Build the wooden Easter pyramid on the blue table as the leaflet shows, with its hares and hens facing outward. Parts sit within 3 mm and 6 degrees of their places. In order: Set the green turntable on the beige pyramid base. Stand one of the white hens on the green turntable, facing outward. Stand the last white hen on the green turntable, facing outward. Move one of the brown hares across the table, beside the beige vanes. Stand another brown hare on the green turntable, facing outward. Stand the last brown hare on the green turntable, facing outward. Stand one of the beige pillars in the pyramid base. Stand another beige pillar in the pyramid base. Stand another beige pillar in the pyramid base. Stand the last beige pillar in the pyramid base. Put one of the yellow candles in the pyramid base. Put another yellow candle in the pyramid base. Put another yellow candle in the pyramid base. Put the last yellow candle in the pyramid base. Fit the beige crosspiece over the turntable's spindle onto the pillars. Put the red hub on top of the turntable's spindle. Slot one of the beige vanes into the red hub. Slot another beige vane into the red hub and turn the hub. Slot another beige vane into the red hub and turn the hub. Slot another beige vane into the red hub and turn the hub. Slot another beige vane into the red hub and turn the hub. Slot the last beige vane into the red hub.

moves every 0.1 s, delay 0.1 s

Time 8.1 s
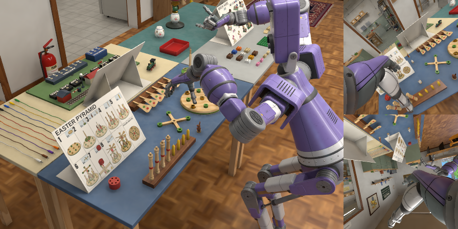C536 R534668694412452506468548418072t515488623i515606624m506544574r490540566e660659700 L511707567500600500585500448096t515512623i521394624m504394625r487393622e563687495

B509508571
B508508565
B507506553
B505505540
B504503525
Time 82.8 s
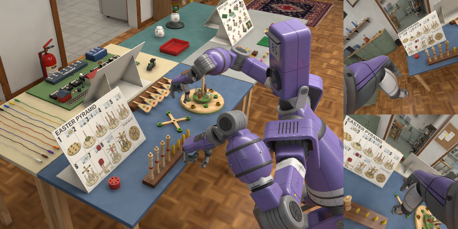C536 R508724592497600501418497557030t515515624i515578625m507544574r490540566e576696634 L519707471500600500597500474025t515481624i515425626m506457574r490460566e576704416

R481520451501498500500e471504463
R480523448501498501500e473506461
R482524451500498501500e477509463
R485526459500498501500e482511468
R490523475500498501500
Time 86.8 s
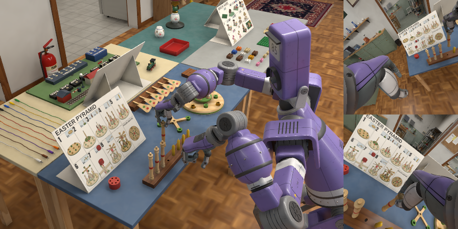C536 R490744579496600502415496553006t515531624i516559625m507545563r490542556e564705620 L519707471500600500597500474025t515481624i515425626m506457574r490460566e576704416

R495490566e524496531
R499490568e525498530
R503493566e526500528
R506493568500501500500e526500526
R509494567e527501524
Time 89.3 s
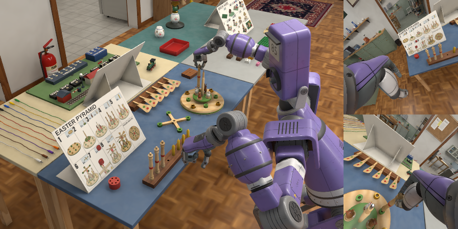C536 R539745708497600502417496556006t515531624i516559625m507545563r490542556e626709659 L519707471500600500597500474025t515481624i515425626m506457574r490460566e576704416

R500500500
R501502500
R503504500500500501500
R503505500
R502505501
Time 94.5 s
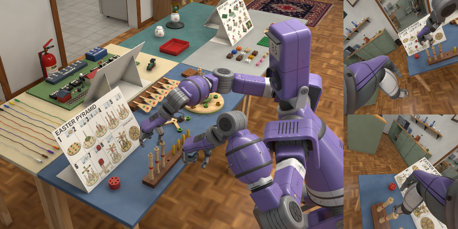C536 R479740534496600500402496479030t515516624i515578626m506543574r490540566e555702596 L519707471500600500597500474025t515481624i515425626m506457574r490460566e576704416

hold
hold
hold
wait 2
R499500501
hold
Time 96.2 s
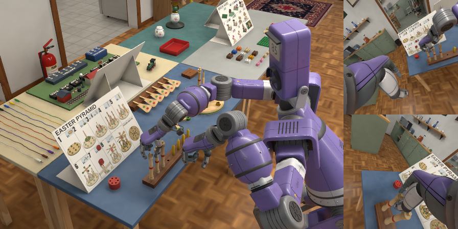C536 R479754533496600499403496477015t515525625i515565626m506543574r490540566e555711595 L519707471500600500597500474025t515481624i515425626m506457574r490460566e576704416

Rt500505500i500493500
Rt500505500i501493500
Rt500505500i501493500
Rt500503499i501495498
Rt501507498i502491496m500500498r500500498
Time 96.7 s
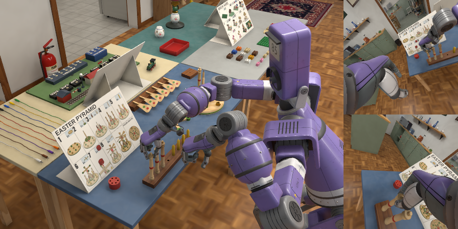C536 R479754533496600499403496477006t515529625i516558627m506543574r490540566e555711595 L519707471500600500597500474025t515481624i515425626m506457574r490460566e576704416

Rt501510497i501490496m500500497r500500497
R500498500t501511497m500500497r500500497
R500490500m500500497r500500497
R499480502m500500497r500500497e500486501
R495474509i502490497m500500497r500500497
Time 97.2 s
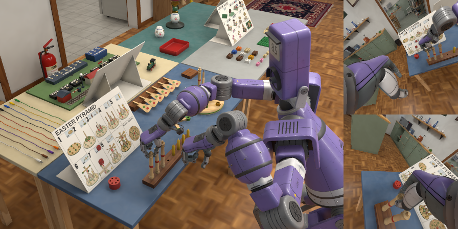C536 R479752533496600499403496477005t515530624i516557626m506544570r490540562e555710595 L519707471500600500597500474025t515481624i515425626m506457574r490460566e576704416

R490472519
R487470537500501500500m500500497r500501497
R487470552
R492472562t502509498m500500497r500501498
R498474566e515489539
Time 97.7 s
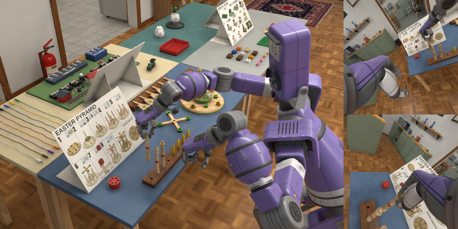C536 R473737550496600499403496478005t515530624i516557626m506544566r490541558e556703601 L519707471500600500597500474025t515481624i515425626m506457574r490460566e576704416

R506476566m500501498r500501499
R511477564500501500500
R517480564
R521482564e528495542
R524483563
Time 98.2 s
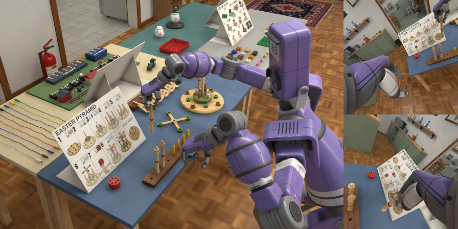C536 R478726583496600499402495479006t515530625i517557626m506545564r490542556e566700622 L519707471500600500597500474025t515481624i515425626m506457574r490460566e576704416

R527483562
R530486560
R533487561
R535489559e537500530
R538490559500501499500e540499528
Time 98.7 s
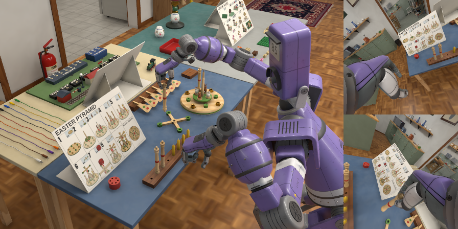C536 R493718615495600499402495479006t515530625i517557626m506545564r490542556e582699641 L519707471500600500597500474025t515481624i515425626m506457574r490460566e576704416

R540492558e540501524
R541493557e540503521
R542496555e540505519
R543498554e539504515
R544501553e539505513
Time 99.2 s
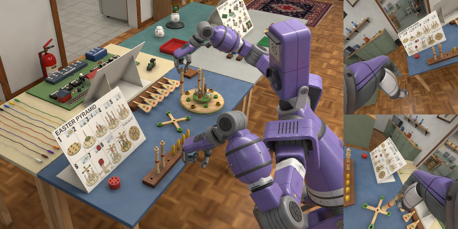C536 R514715644496600499402496480006t515530625i517557626m506545564r490542556e603700653 L519707471500600500597500474025t515481624i515425626m506457574r490460566e576704416

R546504553e541505510
R548507552
R549511550
R548516547
R547520545500501500500
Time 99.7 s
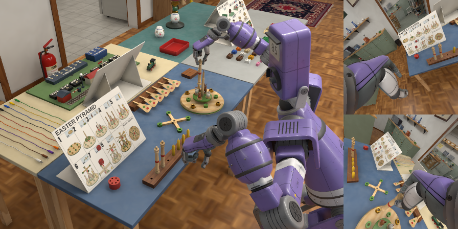C536 R539718671496600499402496480006t515530625i517557626m506545564r490542556e624703659 L519707471500600500597500474025t515481624i515425626m506457574r490460566e576704416

R547527544
R544534539
R538541531
R528543522
R517540514
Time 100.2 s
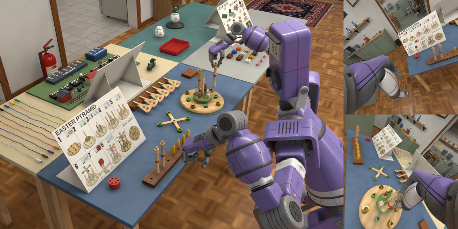C536 R560735690496600499402496481006t515530625i517557626m506545564r490542556e642707658 L519707471500600500597500474025t515481624i515425626m506457574r490460566e576704416

R507530506500501499500
R502518501
hold
hold
hold
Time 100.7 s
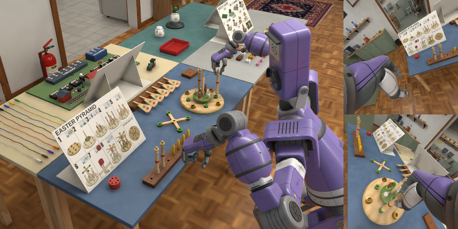C536 R564745692497600499402496481006t515530625i517557626m506545564r490542556e647708658 L519707471500600500597500474025t515481624i515425626m506457574r490460566e576704416

R500501500
R499503500501499501500
R499505500
R499506500500500501500t503510498m500500499r500501499
R499506500
R500506500
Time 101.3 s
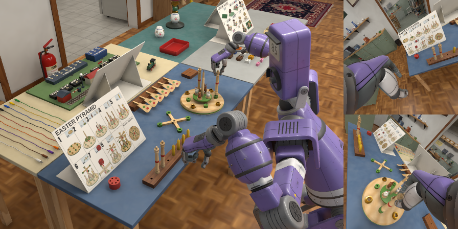C536 R563747692496600500402496481006t516530625i517557626m506545563r490543556e647708658 L519707471500600500597500474025t515481624i515425626m506457574r490460566e576704416

R500505500
R500505500t500510497
R500506499
R500505499
hold
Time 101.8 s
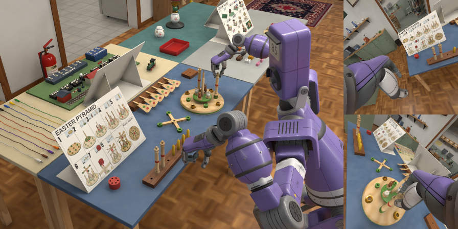C536 R563750692495600500402495481006t517530625i516557626m506545563r490543555e648708657 L519707471500600500597500474025t515481624i515425626m506457574r490460566e576704416

hold
Rt501509498i501491497
R500501500t500504499i500496499
Rt500499500i500501500
Rt500499500
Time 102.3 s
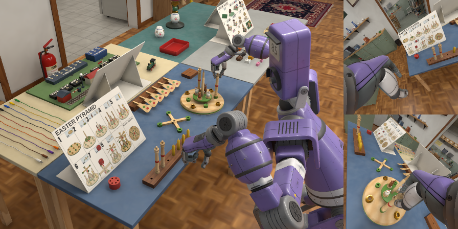C536 R563751692495600500402495481006t516530625i516557626m506545563r490543555e648708657 L519707471500600500597500474025t515481624i515425626m506457574r490460566e576704416

Rt500498500i500502500
R500498500t500498500i500502500
R500489500t500496500i500504500
R500479500t499492500i499511500m500499505r500498504
R499475495500504500500t499488500i499515499m500499504r500497506
R496476488500508500500t499489500i499514499m500499507r500498508
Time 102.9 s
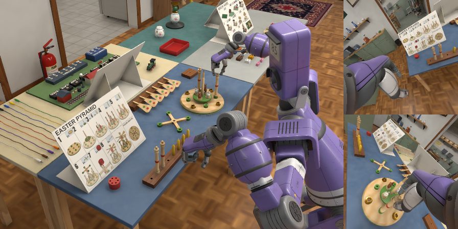C536 R563745692495600500402495481018t516522625i516567626m506544566r490542558e648708658 L519707471500600500597500474025t515481624i515425626m506457574r490460566e576704416

R489478474500511500500t500494499m500500505
R482480459500512500500t500500499m500500506r500500504
R476484446500512500500t500501500
R472488439500510500500
R470492437499509500500
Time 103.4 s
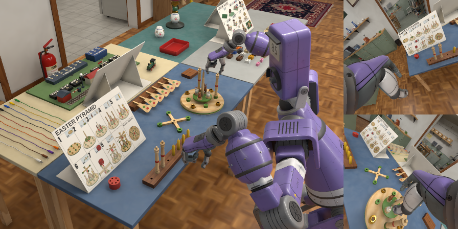C536 R555735673496600501400496501030t515515624i515578625m506543574r490540566e651706657 L519707471500600500597500474025t515481624i515425626m506457574r490460566e576704416

R469494437499508500500
R468496436499508500500e465502505 Le500500501
R468497438499507501500
R467497437500507501500
R468500438499506500500
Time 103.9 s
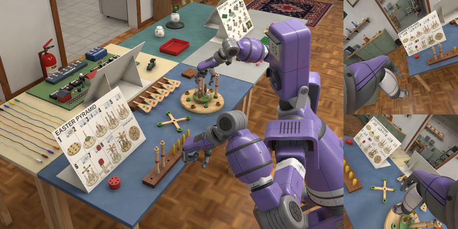C536 R539733641495600502401495515030t515515624i515578625m506543574r490540566e636707659 L519707471500600500597500474025t515481624i515425626m506457574r490460566e576704416

R467500438499506500500e437501493
R467500438500506500500e433497486
R467501438500506500500e433496480
R466502437500506500500e431497472
R467504439500506500500e435498466
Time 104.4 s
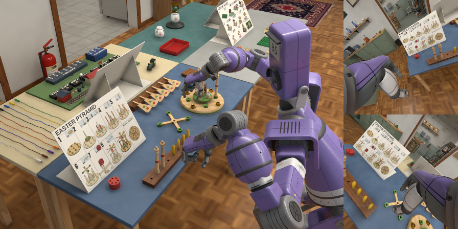C536 R522733609496600502403496525030t515515624i515578625m506543574r490540566e604707654 L519707471500600500597500474025t515481624i515425626m506457574r490460566e576704416

R467504438500506500500e437496458
R466504436500507501500e442495454
R466505436500507501500e447495448
R467506438500507500500e453497443
R468507439500507500500e459497439
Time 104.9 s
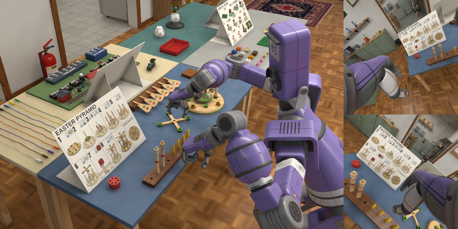C536 R505735577496600502407495537030t515515624i515578625m506543574r490540566e572705632 L519707471500600500597500474025t515481624i515425626m506457574r490460566e576704416

R470510442500508501500e467499440
R473511449500509501500
R481513466499509501500
R489515481499507501500
R496510495500504501500
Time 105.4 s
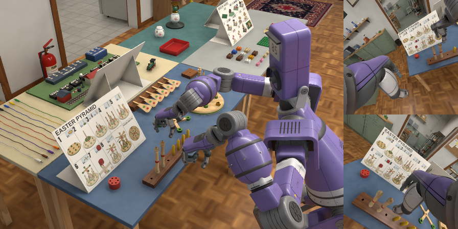C536 R492740553497600503414496550030t515515624i515578625m506543574r490540566e557705603 L519707471500600500597500474025t515481624i515425626m506457574r490460566e576704416

R499504499
hold
hold
R499510501499500500500t500505500i500495500
R498521501
R498526501t500505500i500495500
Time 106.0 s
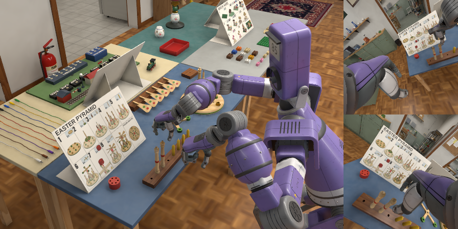C536 R491743552496600503415495552029t515516625i515576625m506543574r490540566e556707600 L519707471500600500597500474025t515481624i515425626m506457574r490460566e576704416

R498525501t500504500i500495500
R499518501t500504500i500495500
R500512501t500504500i500495500
Rt500505500i500495500e500499501
R500502500t500505500i500495500
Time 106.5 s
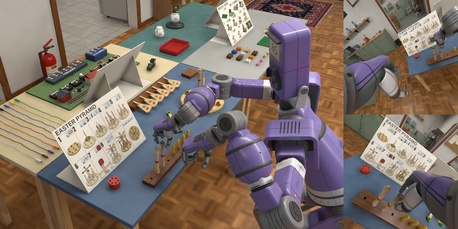C536 R490754552496600502415495552018t515523625i515568625m506543574r490540566e556713601 L519707471500600500597500474025t515481624i515425626m506457574r490460566e576704416

Rt500505500i500495500
Rt500505500i500495500
Rt499505500i500495500
Rt499505500i500495500
Rt500502499i500498499
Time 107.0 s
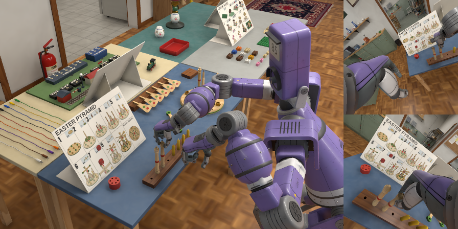C536 R490754552496600502415495552007t515531625i515561626m506543574r490540566e556712601 L519707471500600500597500474025t515481624i515425626m506457574r490460566e576704416

Rt501506498i501494498m500500499r500500499
R500499500t502509497i502491497m500500497r500500497
R500491500
R500482501m500500497r500500497
R500480505500501500500i501491497m500500497r500500497
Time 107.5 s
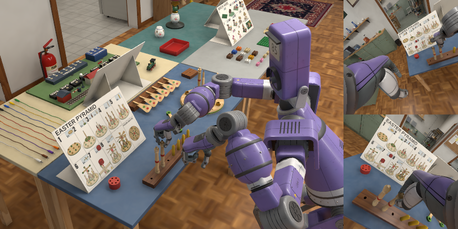C536 R490753552496600502415496552005t516532624i516560625m506544571r490541563e556712601 L519707471500600500597500474025t515481624i515425626m506457574r490460566e576704416

R501483514t500508498m500500497
R503485532m500500497r500500497
R505482551500501500500e515491541
R509484562m500500497r500501497e521492548
R512487565500501499500e527495551
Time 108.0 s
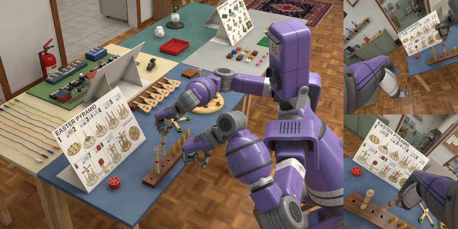C536 R491744564496600502416495553005t515532624i516559625m506544567r490541559e559708611 L519707471500600500597500474025t515481624i515425626m506457574r490460566e576704416

R513490565t501509498m500500497e530498548
R514492564m500501498r500501499e532500544
R515493564500501500500e536500542
R516496563e537501538
R518497565e539501535
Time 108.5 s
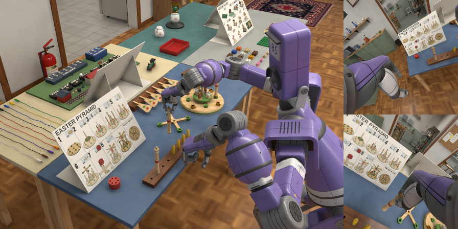C536 R498739597496600502416496554005t515532624i516560625m507545564r490542556e575706635 L519707471500600500597500474025t515481624i515425626m506457574r490460566e576704416

R518497564e540502531
R519497564e542501528
R519499563500501500500e539502523
R519501564e540502520
R519502563
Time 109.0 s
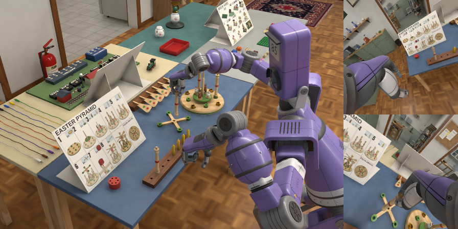C536 R508737631496600502417496555005t515532624i516560625m507545563r490542556e596707650 L519707471500600500597500474025t515481624i515425626m506457574r490460566e576704416

R520502565
R520504563
R520505563
R519506561500501500500
R518509557e520501504
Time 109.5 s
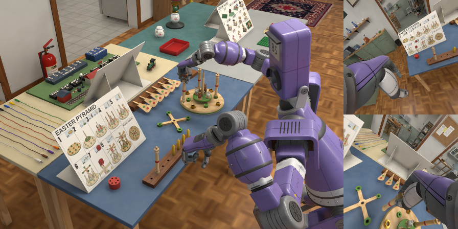C536 R518739663496600502417496555005t515532624i516560625m507545563r490542556e613709657 L519707471500600500597500474025t515481624i515425626m506457574r490460566e576704416

R516511550e515499503
R510512532
R505512517
R501509506
hold
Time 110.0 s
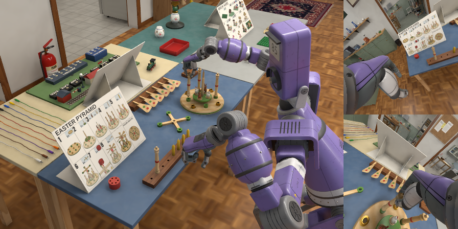C536 R524744684497600501417496556005t515532624i516560625m507545563r490542556e619710658 L519707471500600500597500474025t515481624i515425626m506457574r490460566e576704416

hold
Rt502509498i501492498m500500499r500501499
hold
hold
R500501500501500500500
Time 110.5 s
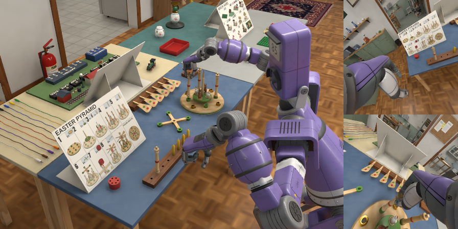C536 R524745685497600502417496556005t516532625i516560626m507545563r490543555e620710658 L519707471500600500597500474025t515481624i515425626m506457574r490460566e576704416

R500503500
R500505500501500500500
R500506500
R500506500
R501506500
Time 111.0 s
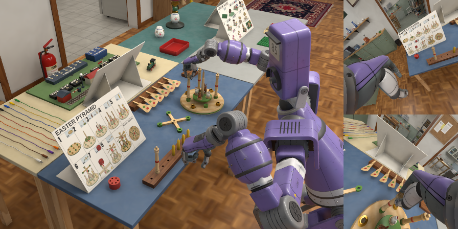C536 R524747685496600503417495556005t517533625i516560626m507545563r490543555e620710658 L519707471500600500597500474025t515481624i515425626m506457574r490460566e576704416

R501506500
R500506500
R500506500
R500504500
R500502500
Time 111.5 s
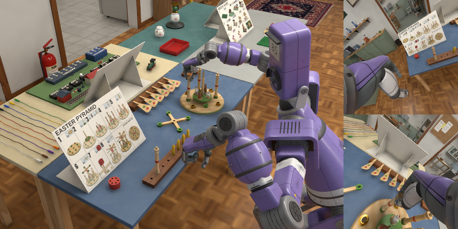C536 R524750685497600503417495556005t517533625i516560626m507545563r490543555e620711658 L519707471500600500597500474025t515481624i515425626m506457574r490460566e576704416

hold
Rt500508497i501491497
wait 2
R500501500t500505499i501495499
Rt500502500i500499500
R500501500t500499500i500501500
Rt500499500i500501500
Rt501498500i500502500
R500499500t500498500i499503500
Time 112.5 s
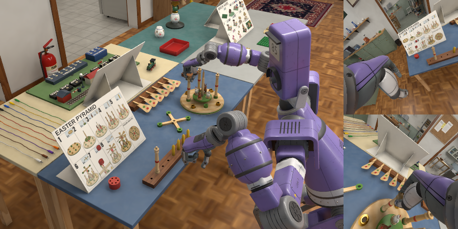C536 R524751685496600503417495556008t516531624i516561626m507545563r490543555e620712658 L519707471500600500597500474025t515481624i515425626m506457574r490460566e576704416

R500490500t500494500i500507500m500500502r500499503
R500480499t499489500i500512500m500497504r500499505
R500478496500496500500t499487500i500513500m500499507r500499505
R499484492500492500500t499491500m500500506r500499505
R495488480500488500500m500501506r500499505
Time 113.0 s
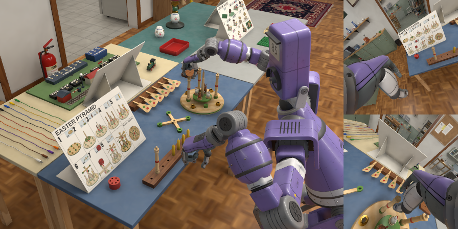C536 R524744684496600503415495553026t515518625i515576626m507543568r490542561e620710658 L519707471500600500597500474025t515481624i515425626m506457574r490460566e576704416

R491490466500486500500t500499500m500500505r500499504
R486492449500485500500r500499503
R483494440500485500500e487498498
R481495434499486500500e483498497
R482496435499488499500e478498495
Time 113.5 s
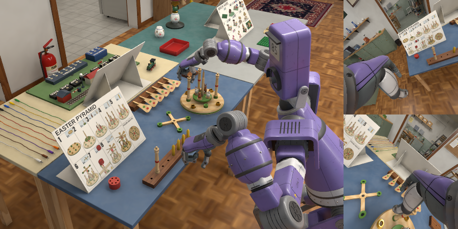C536 R518740661496600502405495530030t515516624i515578626m507543574r490540566e617710658 L519707471500600500597500474025t515481624i515425626m506457574r490460566e576704416

R482497434500489499500e473499493
R481497433500489500500e472498492
R482499435499490500500e470499490
R481498433499490500500e464499486
R481498436500491500500e463498483
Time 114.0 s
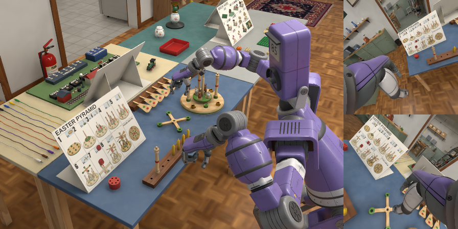C536 R509738627496600501401496512030t515516624i515578626m507543574r490540566e604709654 L519707471500600500597500474025t515481624i515425626m506457574r490460566e576704416

R481499434500490500500e463498481
R481499434499490500500
R482499434499491500500
R481498434500491500500
R482499435500490500500e463495467
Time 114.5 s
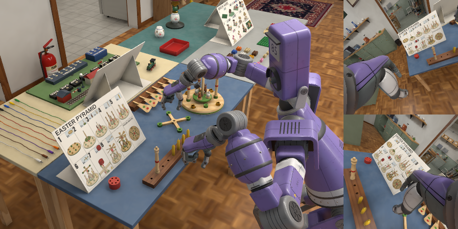C536 R499738593496600500400496495030t515516624i515578626m507543574r490540566e584708643 L519707471500600500597500474025t515481624i515425626m506457574r490460566e576704416

R482500434500489500500
R482501435500489501500
R481502434499487501500
R482503437499486501500e472499456
R484505445500485500500
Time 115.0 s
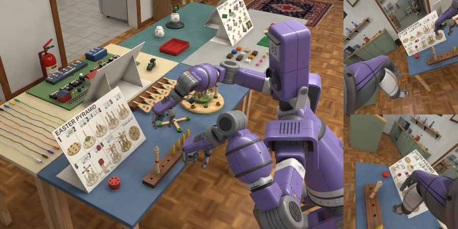C536 R490738560497600499403497475030t515516624i515578626m507543574r490540566e566707623 L519707471500600500597500474025t515481624i515425626m506457574r490460566e576704416

R487506453500484501500
R492509472499486501500
R495510486499490501500
R498507497499495500500
hold
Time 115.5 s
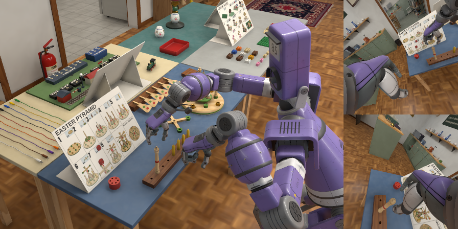C536 R485742543496600498411496454030t515516624i515578626m507543574r490540566e559709609 L519707471500600500597500474025t515481624i515425626m506457574r490460566e576704416

R500500500
hold
R500502500t500503500i500496500
R500510500t500505500i500494500
R499520500501499500500t500505500i500494500
R499525500t500505500i500494500
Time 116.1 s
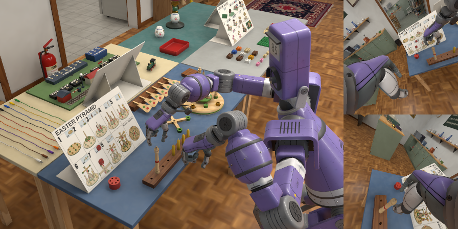C536 R485744543497600498412496453026t515518625i515574626m507543574r490540566e559710609 L519707471500600500597500474025t515481624i515425626m506457574r490460566e576704416

R499524499500500501500t500504500i500493500
R499518499t500504500i500493500
R499512500t500505500i500493500
R500505500t499505500i500493500e500499501
Rt500505500i501493500
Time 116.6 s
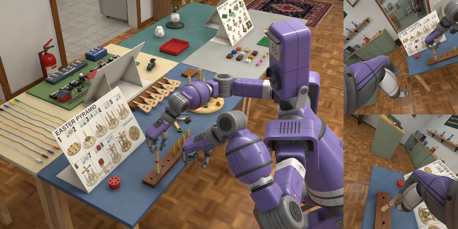C536 R484754542496600498412496453014t515525625i515564626m507543574r490540566e559716609 L519707471500600500597500474025t515481624i515425626m506457574r490460566e576704416

Rt500505500i501493500
R500500500t500505500i501493500
Rt500504499i501495498
Rt501508497i502491496m500500497r500500497
Rt501510497i502490496
